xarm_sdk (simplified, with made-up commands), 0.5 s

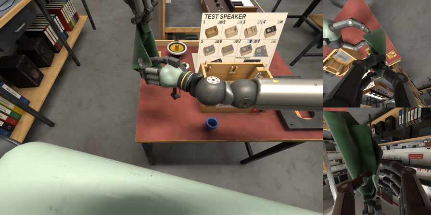R 484 149 1074, 46 87 -17, -88 47 0, 24, tips 0 -21 145, 23 19 147, 0 20 147, -23 20 147. L 527 171 1204, 27 -3 -96, 46 88 10, 0, tips 0 3 143, 23 10 141, 0 -12 149, -23 5 142. Base. Camera 122 16 1404, 52 12 -85, 23 -97 0
right.set_servo_cartesian([484.0, 149.0, 1074.2, -179.1, 80.4, -116.8])
right.set_gripper_position(160)
right.move_thumb(0.0, -21.5, 145.0)
right.move_index(23.0, 19.3, 147.0)
right.move_middle(0.0, 20.0, 146.8)
right.move_ring(-23.0, 19.7, 147.0)
left.set_servo_cartesian([526.6, 170.5, 1204.0, 174.2, 14.4, 150.9])
left.set_gripper_position(0)
left.move_thumb(0.0, 2.5, 142.8)
left.move_index(23.0, 9.8, 141.2)
left.move_middle(0.0, -11.8, 148.9)
left.move_ring(-23.0, 4.8, 142.0)
base.move(0.0, 0.0, 0.0)

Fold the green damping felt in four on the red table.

right.set_servo_cartesian([483.9, 148.9, 1074.0, -179.1, 80.4, -116.9])
right.set_gripper_position(40)
right.move_thumb(0.0, -12.5, 145.0)
right.move_index(23.0, 8.3, 147.1)
right.move_middle(0.0, 9.8, 146.8)
right.move_ring(-23.0, 8.7, 147.0)
left.set_servo_cartesian([526.7, 170.6, 1204.1, 174.2, 14.4, 150.9])
left.move_thumb(0.0, -13.0, 133.3)
left.move_index(23.0, 10.0, 140.9)
left.move_middle(0.0, 6.4, 141.7)
left.move_ring(-23.0, 5.0, 141.6)
